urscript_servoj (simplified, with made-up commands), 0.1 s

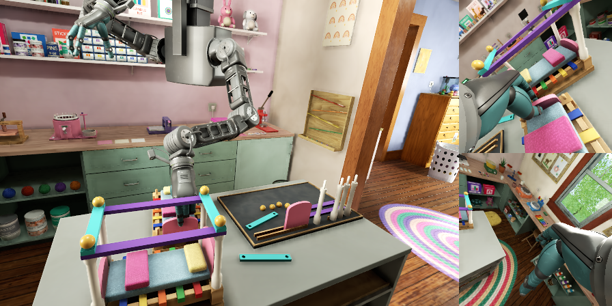R joints 112 15 -91 92 -105 86 -102, 544 49 517, 0 0 -100, 100 0 0, 96, tips 15 -12 123, 21 106 124, 4 106 125, -13 107 122. L joints 21 33 -14 75 1 -70 61, 600 499 103, 2 4 -100, -61 -79 -4, 1, tips 16 -35 124, 16 -58 125, 6 -45 64, -10 -42 57. Torso joints 604. Base. Camera 1006 909 507, -79 -51 -34, -56 82 6
right: servoj([1.9559, 0.2615, -1.5892, 1.6128, -1.8261, 1.4964, -1.7788])
right: rq_move(0)
right: set_thumb([0.015, -0.012, 0.123])
right: set_index([0.021, 0.106, 0.124])
right: set_middle([0.004, 0.106, 0.125])
right: set_ring([-0.013, 0.107, 0.122])
left: servoj([0.3687, 0.5752, -0.2407, 1.3117, 0.0208, -1.2251, 1.0711])
left: rq_move(252)
left: set_thumb([0.016, -0.035, 0.124])
left: set_index([0.016, -0.058, 0.125])
left: set_middle([0.006, -0.045, 0.064])
left: set_ring([-0.010, -0.042, 0.057])
set_torso([0.604])
set_base([0.000, 0.000, 0.0000])

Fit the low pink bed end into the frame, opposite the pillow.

left: servoj([0.3697, 0.5817, -0.2343, 1.3335, 0.0272, -1.2461, 1.0637])
left: rq_move(236)
left: set_thumb([0.016, -0.030, 0.124])
left: set_index([0.016, -0.063, 0.125])
left: set_ring([-0.010, -0.041, 0.058])
set_base([0.000, 0.000, -0.0002])
